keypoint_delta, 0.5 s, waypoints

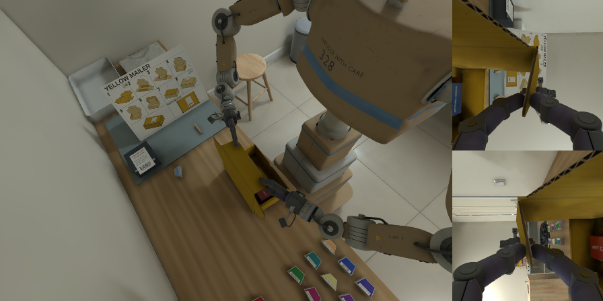R -47 729 418, 17 10 -98, 1 99 11, 2, tips 0 -9 146, 0 10 146. L 41 729 267, -76 11 64, -10 -99 5, 2, tips 0 10 146, 0 -9 147. Base. Camera 950, -10 88 47, 99 11 0

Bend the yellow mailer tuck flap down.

R488461518491495494530535513t500487500i500512500 L510461482491496493525534517t500512500i500488500 B500500500
